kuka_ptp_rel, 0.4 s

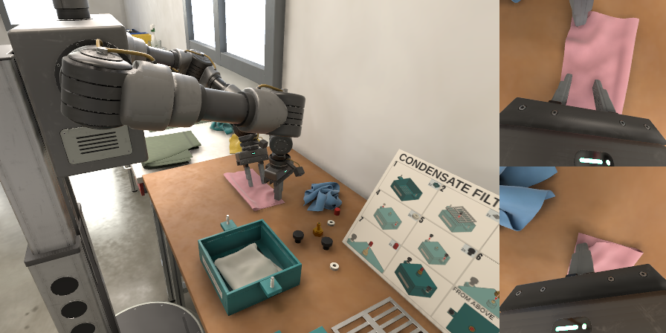R joints 74 -3 -105 59 -70 -6 34, 541 -26 837, 0 0 -100, -87 -49 0, 0. L joints 73 25 -109 86 -38 2 56, 514 86 837, 0 -47 -88, -100 1 0, 40. Torso joints 831. Base. Camera 80 -813 1454, 36 80 -48, 91 -41 0

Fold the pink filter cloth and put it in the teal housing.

R: PTP_REL {A1 -0.10, A2 0.64, A3 -0.22, A4 -0.46, A5 0.43, A6 0.28, A7 -1.03}
L: PTP_REL {A1 0.00, A2 -0.03, A3 0.00, A4 -0.07, A5 0.00, A6 0.05, A7 -0.02}
